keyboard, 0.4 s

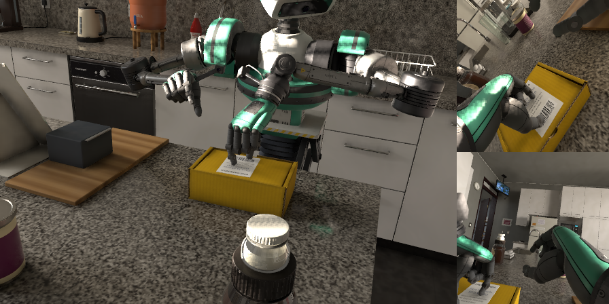R -62 283 910, 31 45 -84, -33 -78 -53, 17, tips 15 25 125, 15 69 125, 7 44 74, -10 40 66, -22 39 60. L 52 386 863, 0 100 -2, 68 1 73, 24, tips 15 -20 125, 15 -73 125, 7 -44 75, -10 -40 66, -21 -39 59. Base. Camera 474, 2 40 92, 100 -5 0

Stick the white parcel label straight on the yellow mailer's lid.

L> f5 x1 thumb 0 -1 0
